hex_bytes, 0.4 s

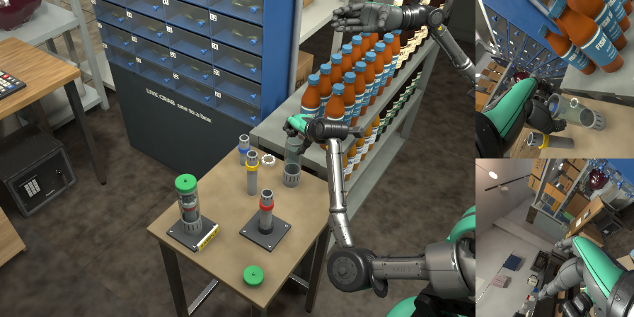R 284 461 962, -64 -12 -76, -77 6 64, 96, tips 15 -12 123, 21 106 124, 4 106 125, -13 107 122, -28 104 102. L 158 821 923, -30 94 19, 16 24 -96, 55, tips 15 -12 124, 24 -81 126, 6 -81 126, -10 -40 66, -22 -39 59. Camera 996, -1 69 72, 100 2 0

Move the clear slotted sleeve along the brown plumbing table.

8008008008008008000008008008008008008008008008008008008008008008008008008008008008009CD7FF7857F48018377F38008427F48017FF7DA80A8007D9
